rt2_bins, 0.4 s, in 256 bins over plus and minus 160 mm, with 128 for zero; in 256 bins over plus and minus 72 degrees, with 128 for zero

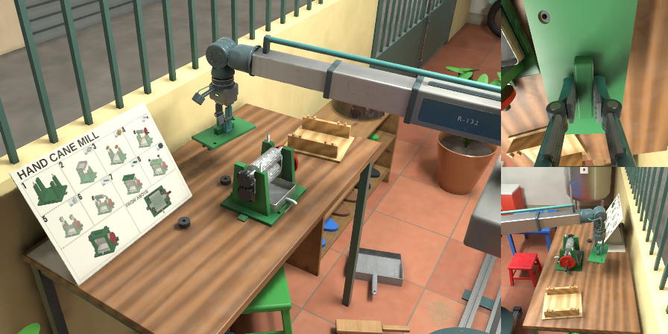R 877 122 152, 0 0 -100, 98 -18 0, 18. Camera 77 1194 883, 46 -70 -55, -84 -55 0

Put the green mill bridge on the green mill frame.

0 70 149 175 129 128 135 234
